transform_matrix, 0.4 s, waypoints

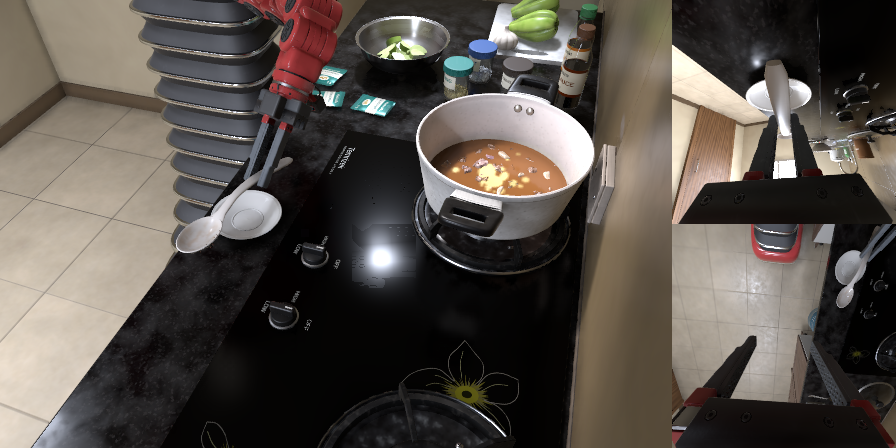R 601 116 380, 0 0 -100, 0 100 0, 80. L 390 377 70, 69 -16 -71, 23 97 0, 18. Camera 1010 768 665, -66 -27 -70, -34 94 -4
right matrix: -1.000 0.000 -0.003 0.601 0.000 1.000 -0.002 0.116 0.003 -0.002 -1.000 0.380; gripper: 0.080
left matrix: -0.685 0.233 0.690 0.390 0.166 0.972 -0.164 0.377 -0.709 0.002 -0.705 0.070; gripper: 0.018

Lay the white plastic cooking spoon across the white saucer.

right matrix: -1.000 0.000 -0.002 0.601 0.000 1.000 -0.001 0.116 0.002 -0.001 -1.000 0.380
left matrix: -0.684 0.243 0.688 0.385 0.174 0.970 -0.170 0.370 -0.709 0.003 -0.705 0.061; gripper: 0.000
